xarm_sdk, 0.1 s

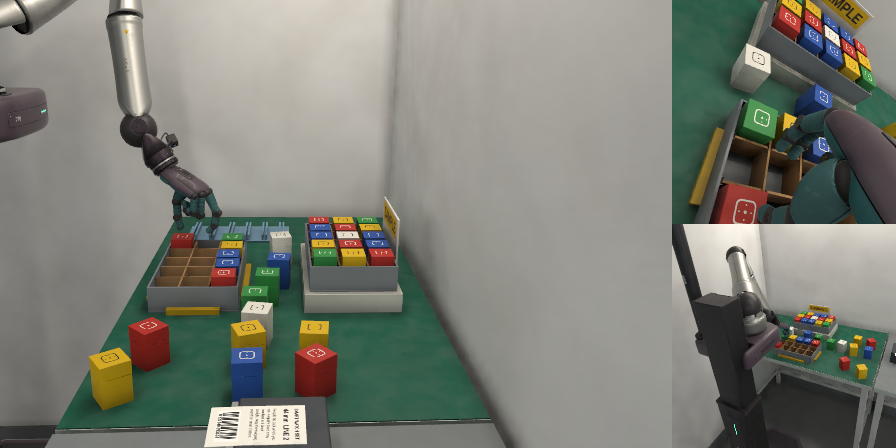R 454 98 102, -1 0 -100, 97 -24 0, 54, tips 15 12 125, 24 81 125, 6 82 125, -10 41 66, -21 39 59. Base. Camera 667 -1239 520, 7 95 -29, 100 -6 3
arm.set_servo_cartesian([454.3, 98.2, 102.0, -179.7, 0.2, 76.0])
arm.set_gripper_position(481)
arm.move_thumb(14.8, 12.2, 124.6)
arm.move_index(23.8, 81.4, 125.4)
arm.move_middle(6.5, 81.5, 125.3)
arm.move_ring(-10.0, 40.6, 65.6)
arm.move_little(-21.3, 38.8, 59.0)
base.move(0.0, 0.0, 0.0)

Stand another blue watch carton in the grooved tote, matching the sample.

arm.set_servo_cartesian([481.5, 83.7, 102.8, -179.7, 0.2, 64.0])
arm.set_gripper_position(482)
arm.move_thumb(14.9, 11.8, 124.6)
arm.move_index(23.8, 80.7, 125.4)
arm.move_ring(-10.1, 40.4, 65.5)
arm.move_little(-20.7, 38.8, 59.5)
base.move(-0.1, 0.1, 0.0)
